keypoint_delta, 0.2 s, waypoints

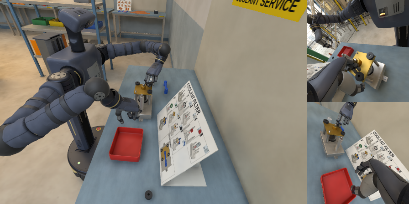R -79 454 447, -1 100 0, 82 0 58, 38, tips 15 20 124, 23 73 125, 6 73 126, -10 40 66, -22 39 59. L 16 496 820, 0 100 0, 58 0 82, 38, tips 15 -20 124, 24 -73 125, 6 -74 125, -10 -40 66, -21 -39 59. Base. Camera 1497, 4 62 78, 100 -6 0

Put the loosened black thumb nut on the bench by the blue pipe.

R500500500496500498503500503t499500500i501500500m500500500r500500499l500500500 L516498499498500497503500504t499500500i500500500m500499500r500500500l500500500 B500500500
